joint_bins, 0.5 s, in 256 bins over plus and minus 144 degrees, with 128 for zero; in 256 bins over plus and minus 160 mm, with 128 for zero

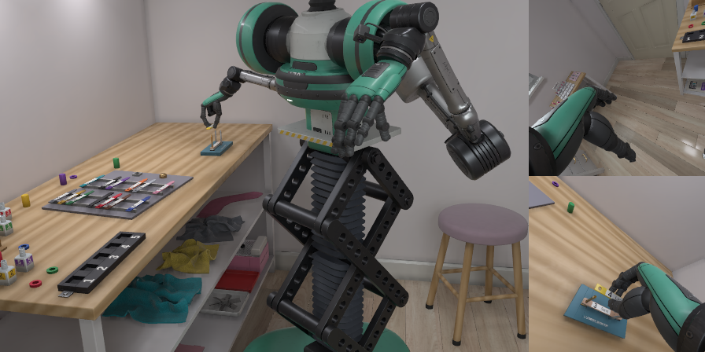R joints -46 18 92 77 72 -62 -37, -109 -754 107, 2 -3 -100, 57 -82 4, 9, tips 15 35 124, 24 58 126, 6 59 125, -10 42 56, -22 42 51. L joints -4 44 50 138 65 -109 9, 321 404 333, 0 0 -100, -100 0 0, 96, tips 15 12 123, 21 -106 124, 4 -106 125, -13 -107 122, -28 -104 102. Torso joints 298. Base. Camera 1012 1027 576, -58 -75 -31, -79 62 -4

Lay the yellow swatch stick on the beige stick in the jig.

128 128 128 127 128 128 127 0 128 128 128 128 128 128 128 128 128 128 128 128 128 128 128 128 128 128 128 128 128 128 255 128 128 128 128 128 128 128 128 128 128 128 128 128 128 128 128 128 128 128
